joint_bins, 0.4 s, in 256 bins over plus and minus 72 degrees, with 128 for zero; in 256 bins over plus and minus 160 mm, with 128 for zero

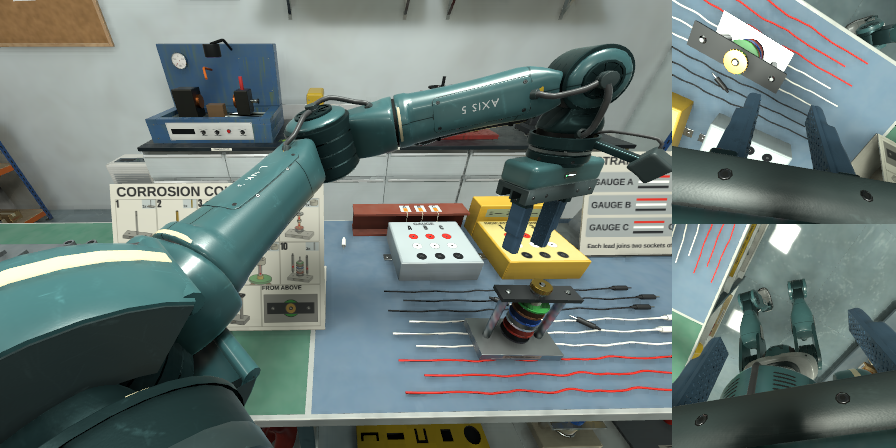R joints 133 30 -82 92 -48 114 -105, 335 -110 449, 0 0 -100, 0 -100 0, 110. L joints 100 21 -81 74 -79 102 -64, 514 80 257, -5 -9 -99, -87 50 0, 42. Torso joints 393. Base. Head 44 34. Camera 94 61 500, 60 57 -56, 69 -72 0

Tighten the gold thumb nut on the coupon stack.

128 128 128 128 128 128 128 255 123 166 137 159 146 122 144 60 129 128 128 128 128 128
